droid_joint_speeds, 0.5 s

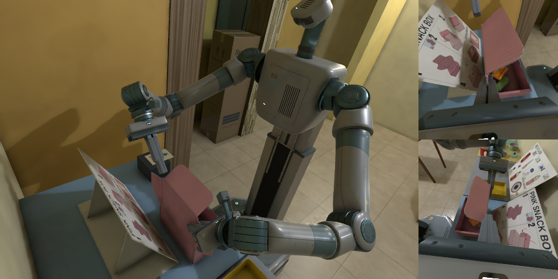R joints 56 19 -34 88 -100 92 -41, 673 -15 1072, 0 70 -72, 100 0 0, 0. L joints 48 34 -38 83 -89 84 -59, 667 157 972, 0 -71 -71, -100 0 0, 2. Torso joints 786. Base. Camera 983 491 1595, -59 -60 -55, -76 63 13

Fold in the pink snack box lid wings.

[-0.26, 0.13, 0.04, -0.13, -0.01, -0.13, -0.39, 1.00, 0.00, 0.00, 0.00, 0.00, 0.00, 0.00, 0.00, 1.00, 0.002, 0.000, 0.000, 0.000]
